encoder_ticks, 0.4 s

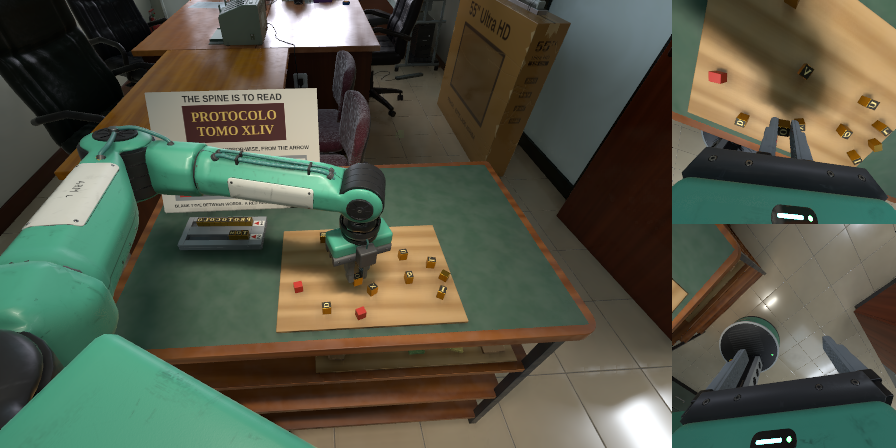R joints 154 79 -131 123 -69 103 -138, 403 -414 324, 0 0 -100, 0 -100 0, 110. L joints 79 43 -91 116 79 -86 -62, 499 163 70, 0 0 -100, 71 -71 0, 17. Torso joints 557. Base. Head 25 45. Camera 128 34 600, 64 30 -71, 42 -91 0
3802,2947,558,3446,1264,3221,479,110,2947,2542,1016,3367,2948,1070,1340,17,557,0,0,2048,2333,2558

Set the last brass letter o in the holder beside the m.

3802,2947,558,3445,1264,3221,479,110,2921,2724,1045,3386,2953,1084,1437,11,557,0,0,2048,2332,2558
